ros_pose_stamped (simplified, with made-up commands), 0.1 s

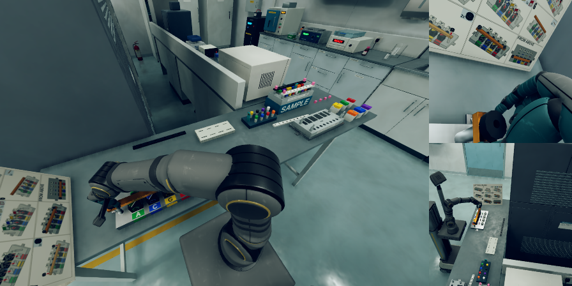R 330 346 103, 1 0 -100, 64 77 0, 24, tips 13 14 104, 13 65 106, 5 36 62. Base. Camera 11 123 584, 62 -32 -72, -45 -89 0
pose: {position: {x: 0.3298, y: 0.3458, z: 0.1033}, orientation: {x: 0.338, y: 0.941, z: -0.001, w: 0.005}}
gripper: {position: 0.0245}
thumb: {thumb_x: 0.0125, thumb_y: 0.0135, thumb_z: 0.1042}
index: {index_x: 0.0129, index_y: 0.0648, index_z: 0.1057}
middle: {middle_x: 0.0050, middle_y: 0.0365, middle_z: 0.0618}
base: {forward: 0.0000, left: 0.0000, turn_left: 0.000}

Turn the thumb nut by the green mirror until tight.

pose: {position: {x: 0.3319, y: 0.3478, z: 0.1048}, orientation: {x: 0.117, y: 0.993, z: 0.004, w: 0.006}}
gripper: {position: 0.0174}
thumb: {thumb_x: 0.0125, thumb_y: 0.0185, thumb_z: 0.1042}
index: {index_x: 0.0129, index_y: 0.0588, index_z: 0.1047}
middle: {middle_x: 0.0048, middle_y: 0.0366, middle_z: 0.0616}
